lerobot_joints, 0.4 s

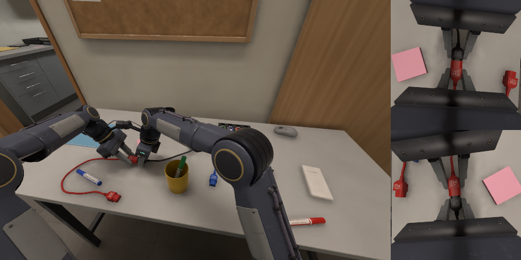R joints -43 52 -5 61 5 64 136, 489 196 34, 3 39 -92, 99 -13 -2, 27. L joints 12 26 4 77 6 82 -105, 495 248 34, -6 -47 -88, -99 11 1, 27. Torso joints 287. Base. Camera 59 -2 514, 79 -4 -61, -4 -100 0
{"right_j1.pos": -43.0, "right_j2.pos": 52.2, "right_j3.pos": -4.7, "right_j4.pos": 61.1, "right_j5.pos": 5.0, "right_j6.pos": 63.7, "right_j7.pos": 135.5, "right_grip.pos": 25, "left_j1.pos": 12.0, "left_j2.pos": 26.0, "left_j3.pos": 3.7, "left_j4.pos": 77.0, "left_j5.pos": 6.1, "left_j6.pos": 81.6, "left_j7.pos": -105.5, "left_grip.pos": 25, "t1.pos": 286.7, "forward.pos": 0.0, "left.pos": 0.0, "turn_left.pos": 0.0}

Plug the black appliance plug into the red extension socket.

{"right_j1.pos": -43.3, "right_j2.pos": 53.6, "right_j3.pos": -3.9, "right_j4.pos": 59.7, "right_j5.pos": 6.0, "right_j6.pos": 61.5, "right_j7.pos": 135.7, "right_grip.pos": 0, "left_j1.pos": 12.0, "left_j2.pos": 26.0, "left_j3.pos": 4.6, "left_j4.pos": 78.2, "left_j5.pos": 7.8, "left_j6.pos": 81.0, "left_j7.pos": -105.8, "left_grip.pos": 0, "t1.pos": 286.7, "forward.pos": 0.1, "left.pos": 0.1, "turn_left.pos": 0.0}
